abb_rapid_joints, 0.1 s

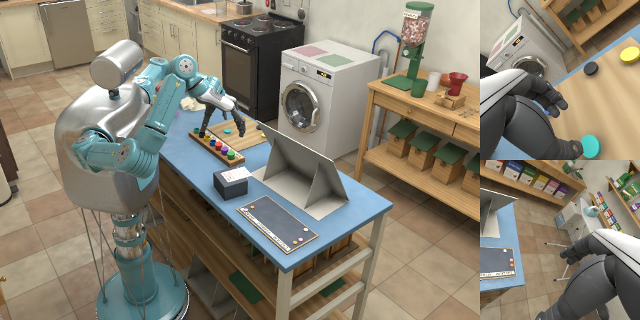R joints 114 38 -55 89 75 -113 44, 489 -231 487, 0 0 -100, 100 0 0, 96, tips 15 -12 123, 21 106 124, 4 106 125. L joints 99 100 -106 112 48 -69 80, 368 587 117, 0 -1 -100, -55 -84 1, 46, tips 15 -16 124, 24 -77 125, 6 -77 125. Torso joints 368. Base. Camera 703 -1304 1090, -12 83 -55, 99 15 0
T_ROB_R: MoveAbsJ [114.1,37.8,-55.0,89.4,74.8,-113.1,44.3], vmax, fine, tool0;
T_ROB_R: g_MoveTo 96.0;
T_ROB_R: Set_thumb [15.0,-12.0,123.1];
T_ROB_R: Set_index [21.2,105.6,124.3];
T_ROB_R: Set_middle [4.0,106.3,125.3];
T_ROB_L: MoveAbsJ [98.8,99.6,-106.1,112.1,48.0,-69.4,80.4], vmax, fine, tool0;
T_ROB_L: g_MoveTo 46.3;
T_ROB_L: Set_thumb [15.0,-15.8,124.0];
T_ROB_L: Set_index [23.7,-77.3,125.5];
T_ROB_L: Set_middle [6.0,-76.9,125.5];
Set_torso [368.3];
Set_base [0.0,0.0,0.0];

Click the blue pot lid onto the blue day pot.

T_ROB_L: MoveAbsJ [97.3,100.4,-104.8,99.5,54.9,-55.9,61.8], vmax, fine, tool0;
T_ROB_L: Set_thumb [15.2,-15.9,124.0];
T_ROB_L: Set_index [24.0,-77.8,125.4];
T_ROB_L: Set_middle [6.0,-76.8,125.5];
Set_base [0.1,-0.1,0.0];
